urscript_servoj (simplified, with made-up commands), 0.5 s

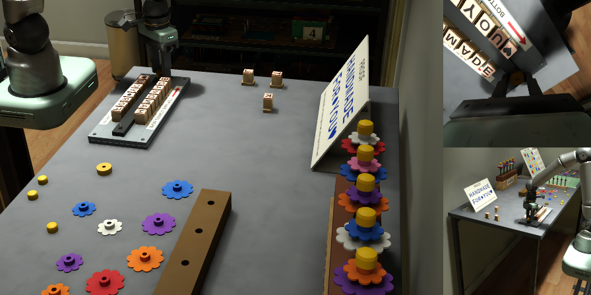R joints 20 9 18 124 -4 47 -53, 426 -24 45, 0 0 -100, -80 60 0, 38. Torso joints 539. Base. Camera 927 -1307 668, -22 82 -53, 97 24 -3
servoj([0.3571, 0.1653, 0.3187, 2.1613, -0.0683, 0.8225, -0.9285])
rq_move(166)
set_torso([0.539])
set_base([0.000, 0.000, 0.0000])

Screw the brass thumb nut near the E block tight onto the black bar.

servoj([0.3462, 0.1649, 0.3071, 2.1611, -0.0657, 0.8223, -0.8588])
rq_move(194)
